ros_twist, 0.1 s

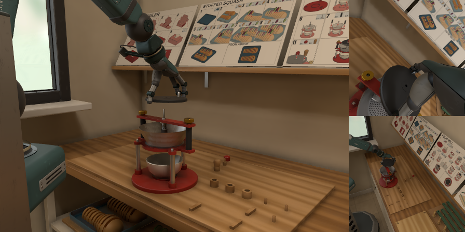R 432 -301 266, 0 0 -100, 76 -65 0, 96, tips 15 -22 117, 22 115 120, 4 115 120. Base. Camera -472 -366 382, 98 4 -18, 4 -100 0

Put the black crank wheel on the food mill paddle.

twist: {linear: {x: -0.042, y: 0.018, z: -0.056}, angular: {x: 0.00, y: 0.00, z: 0.00}}
gripper: {position: 0.096}
thumb: {thumb_x: 0.000, thumb_y: 0.000, thumb_z: 0.000}
index: {index_x: 0.000, index_y: 0.000, index_z: 0.000}
middle: {middle_x: 0.000, middle_y: 0.000, middle_z: 0.000}
cmd_vel: {linear: {x: 0.000, y: 0.000}, angular: {z: 0.00}}
